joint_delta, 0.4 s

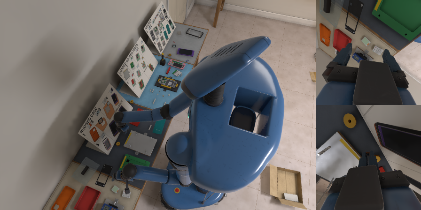R joints -24 29 60 0 -89 -44, 567 2 41, 2 1 -100, 92 -38 2, 10. L joints 20 -12 129 0 -96 -90, 402 333 143, 34 13 -93, -88 -32 -36, 94. Torso joints 736. Base. Camera 28 519 1518, 23 -47 -85, -93 -37 -4

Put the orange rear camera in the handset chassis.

R539404692491481442497 L500500501500500500500 B500500500
